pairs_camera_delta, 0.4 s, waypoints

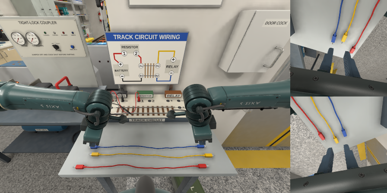R 210 154 417, 36 71 60, 14 -68 72, 26. L -199 168 433, -36 72 60, 6 65 -75, 26. Base. Head 0 37. Camera 1319, 0 -80 -60

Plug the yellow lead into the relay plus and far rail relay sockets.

R: position x=+45 y=+51 z=+27 rotation rx=-6.7 ry=+1.8 rz=-13.1 grip=+1 | L: position x=+3 y=+35 z=+13 rotation rx=-3.6 ry=-4.1 rz=+11.9 | base forward=+0 left=+0 turn_left=+0.0
